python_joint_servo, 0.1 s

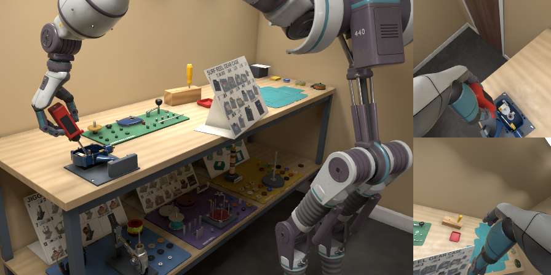R joints 119 21 -63 112 70 -114 81, 597 68 567, 0 0 -100, 100 0 0, 119, tips 21 -14 152, 30 130 154, 6 130 155. L joints 56 120 -78 93 105 -50 81, 249 878 181, 14 -43 -89, 24 -86 45, 36, tips 21 -29 153, 29 -85 154, 5 -86 154. Torso joints 501. Base. Camera -923 989 584, 83 -42 -37, -44 -90 3
right.servo_j([2.082, 0.365, -1.098, 1.957, 1.224, -1.982, 1.411])
right.gripper.move(0.119)
right.move_thumb(0.021, -0.014, 0.152)
right.move_index(0.030, 0.130, 0.154)
right.move_middle(0.006, 0.130, 0.155)
left.servo_j([0.972, 2.092, -1.370, 1.631, 1.839, -0.869, 1.414])
left.gripper.move(0.036)
left.move_thumb(0.021, -0.029, 0.153)
left.move_index(0.029, -0.085, 0.154)
left.move_middle(0.005, -0.086, 0.154)
torso.move(0.501)
base.move(0.000, 0.000, 0.000)

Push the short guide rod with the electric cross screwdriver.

right.servo_j([2.082, 0.367, -1.097, 1.959, 1.225, -1.982, 1.411])
left.servo_j([0.970, 2.091, -1.375, 1.635, 1.835, -0.861, 1.420])
left.gripper.move(0.021)
left.move_thumb(0.024, -0.063, 0.142)
left.move_index(0.029, -0.062, 0.147)
left.move_middle(0.006, -0.074, 0.150)
